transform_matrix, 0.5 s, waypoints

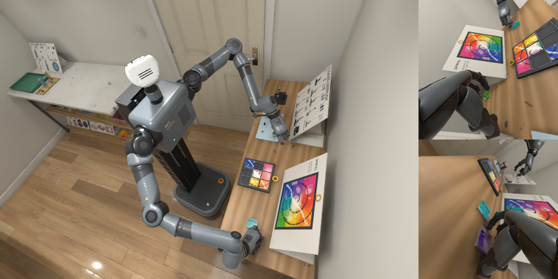R 650 -269 9, 41 8 -91, -5 100 6, 35, tips 17 11 113, 27 82 114, 6 44 75, -13 40 66. L 573 265 138, 29 16 -94, -65 75 -7, 36, tips 17 -10 114, 27 -82 115, 6 -44 75, -13 -41 66. Base. Camera 709 -417 1120, -42 42 -81, 85 49 -19
right matrix: -0.911 -0.054 0.410 0.650 -0.025 0.997 0.077 -0.269 -0.413 0.060 -0.909 0.009; gripper: 0.035; thumb: 0.017 0.011 0.113; index: 0.027 0.082 0.114; middle: 0.006 0.044 0.075; ring: -0.013 0.040 0.066
left matrix: -0.699 -0.652 0.294 0.573 -0.636 0.755 0.162 0.265 -0.328 -0.073 -0.942 0.138; gripper: 0.036; thumb: 0.017 -0.010 0.114; index: 0.027 -0.082 0.115; middle: 0.006 -0.044 0.075; ring: -0.013 -0.041 0.066
base: 0.000 0.000 0.000

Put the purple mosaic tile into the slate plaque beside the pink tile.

right matrix: -0.911 -0.056 0.409 0.650 -0.025 0.996 0.080 -0.269 -0.412 0.063 -0.909 0.008; gripper: 0.022; thumb: 0.018 0.020 0.107; index: 0.027 0.071 0.109; middle: 0.006 0.044 0.074
left matrix: -0.699 -0.652 0.293 0.573 -0.636 0.755 0.162 0.265 -0.327 -0.073 -0.942 0.138; thumb: 0.017 -0.011 0.113; index: 0.027 -0.082 0.114; middle: 0.006 -0.044 0.074
